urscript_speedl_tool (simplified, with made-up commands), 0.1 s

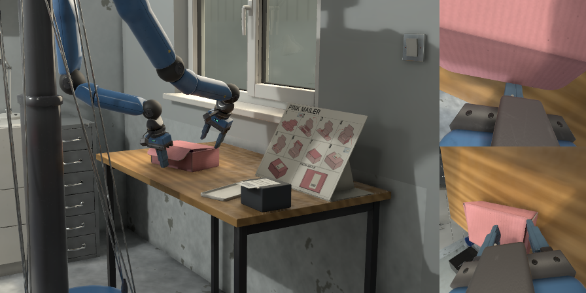R -35 448 2537, -33 87 36, 80 46 -39, 58. L -212 522 2446, 18 96 21, 76 0 -65, 0. Base. Camera 1312, 0 18 98, 100 0 0

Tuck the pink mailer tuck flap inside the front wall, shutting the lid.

right: speedl(in_tool([0.000, 0.000, 0.000, 0.00, 0.00, 0.00]), a=5)
right: rq_move(93)
left: speedl(in_tool([0.064, -0.004, -0.084, -0.05, -0.07, -0.01]), a=5)
left: rq_move(255)
set_base([0.000, 0.000, 0.00])
